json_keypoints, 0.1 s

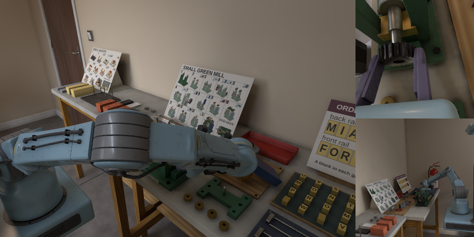R 458 -262 930, 0 87 -50, 100 0 0, 42. Base. Camera 0 -670 1369, 64 64 -42, 71 -71 -1
{"arm": {"points": [458.6, -366.6, 989.3, 427.7, -262.4, 929.8, 489.2, -262.5, 929.6]}, "base": [0.0, 0.0, 0.000]}

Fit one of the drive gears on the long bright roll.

{"arm": {"points": [458.0, -361.2, 989.1, 431.9, -257.0, 929.9, 483.7, -257.0, 929.6]}, "base": [0.1, 0.0, 0.000]}
